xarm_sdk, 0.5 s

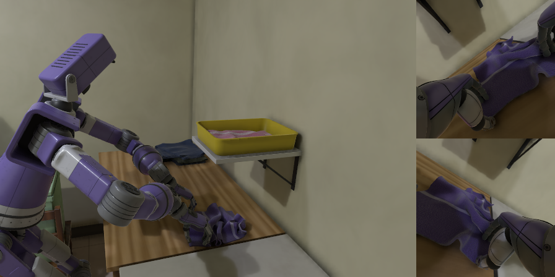R 525 -239 19, 7 -2 -100, 96 -26 8, 40, tips 15 18 124, 21 71 125, 4 75 125, -13 72 122. L 530 -42 17, 0 0 -100, -100 5 0, 41, tips 15 -19 124, 21 -75 125, 4 -75 125, -13 -76 122. Base. Camera 184 -1165 731, 35 89 -30, 93 -36 4
right.set_servo_cartesian([524.8, -238.9, 18.9, 175.7, -0.1, 75.0])
right.set_gripper_position(355)
right.move_thumb(14.8, 17.7, 124.3)
right.move_index(20.8, 70.6, 125.5)
right.move_middle(4.0, 75.0, 124.9)
right.move_ring(-12.5, 72.0, 121.9)
left.set_servo_cartesian([530.1, -41.8, 17.1, -179.9, -0.1, -93.0])
left.set_gripper_position(363)
left.move_thumb(15.2, -18.8, 124.2)
left.move_index(21.2, -74.6, 125.4)
left.move_middle(4.1, -74.9, 125.2)
left.move_ring(-12.6, -75.8, 122.0)
base.move(0.0, 0.0, 0.0)

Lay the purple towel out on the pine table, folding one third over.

right.set_servo_cartesian([524.5, -239.0, 18.0, 175.7, 0.0, 75.0])
right.set_gripper_position(148)
right.move_thumb(15.5, 22.5, 124.3)
right.move_index(20.8, 71.4, 125.5)
right.move_middle(4.0, 70.8, 124.8)
right.move_ring(-12.5, 71.4, 121.9)
left.set_servo_cartesian([530.1, -41.7, 15.7, -180.0, -0.1, -93.1])
left.set_gripper_position(370)
left.move_thumb(15.1, -18.7, 124.2)
left.move_index(20.2, -74.7, 125.4)
left.move_middle(3.9, -75.4, 125.9)
base.move(-0.1, 0.2, 0.0)
